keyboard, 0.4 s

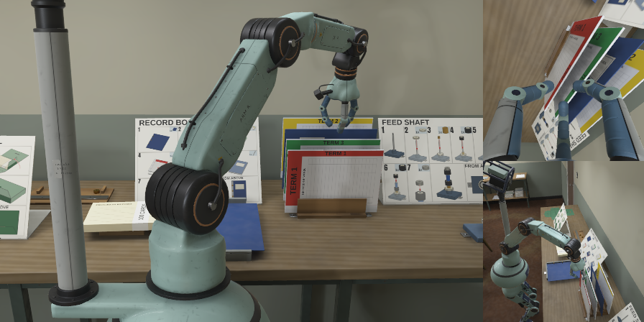R 289 370 1353, 0 98 21, -1 -21 98, 36, tips 0 -26 147, 22 13 146, -22 13 146. Base. Camera 683, 0 34 94, 100 -1 0

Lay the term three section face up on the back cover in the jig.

B 54 -26 2.3
